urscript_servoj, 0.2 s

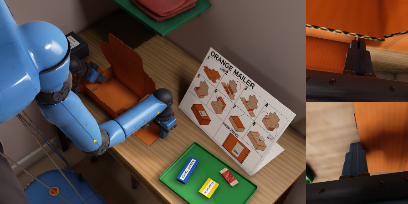R joints -2 8 78 -2 -86 0, 479 -211 12, 1 -4 -100, -4 100 -4, 0. L joints -11 -14 100 -10 -51 18, 466 174 46, 59 3 -81, -6 100 0, 2. Torso joints 734. Base. Camera -181 -870 1381, 42 46 -78, 74 -68 0
servoj([-0.0333, 0.1371, 1.3624, -0.0367, -1.4969, -0.0017]) # right
rq_move(255) # right
servoj([-0.1836, -0.2435, 1.7369, -0.1788, -0.8899, 0.3092]) # left
rq_move(250) # left
set_torso([0.734])
set_base([0.000, 0.000, 0.0000])

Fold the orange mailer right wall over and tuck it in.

servoj([-0.0457, 0.1436, 1.3644, -0.0192, -1.5120, 0.0092]) # right
servoj([-0.1744, -0.2249, 1.6906, -0.1575, -0.8931, 0.2900]) # left
rq_move(255) # left
set_torso([0.733])
